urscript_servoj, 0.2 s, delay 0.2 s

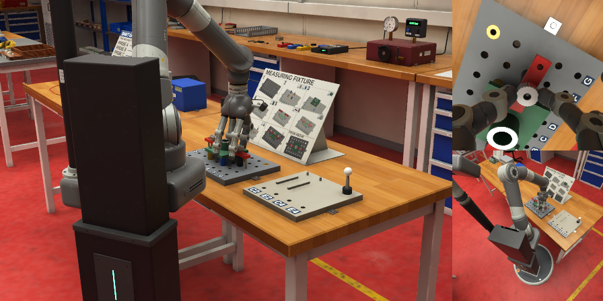R joints -40 26 -50 119 13 55 145, 514 -25 98, 0 0 -100, -99 11 0, 23, tips 0 -25 175, 30 97 176, 0 21 178, -30 95 176. Torso joints 733. Base. Camera -1105 -778 674, 85 42 -32, 44 -90 -3
servoj([-0.6905, 0.4490, -0.8752, 2.0771, 0.2219, 0.9605, 2.5269])
rq_move(217)
set_thumb([0.000, -0.025, 0.175])
set_index([0.030, 0.097, 0.176])
set_middle([0.000, 0.021, 0.178])
set_ring([-0.030, 0.095, 0.176])
set_torso([0.733])
set_base([0.000, 0.000, 0.0000])

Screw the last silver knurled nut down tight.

servoj([-0.5698, 0.3975, -0.7264, 2.0768, 0.1253, 0.9281, 2.0306])
rq_move(201)
set_thumb([0.000, -0.030, 0.176])
set_index([0.030, 0.101, 0.174])
set_middle([0.000, 0.027, 0.178])
set_ring([-0.030, 0.098, 0.175])
set_base([0.000, 0.000, 0.0003])
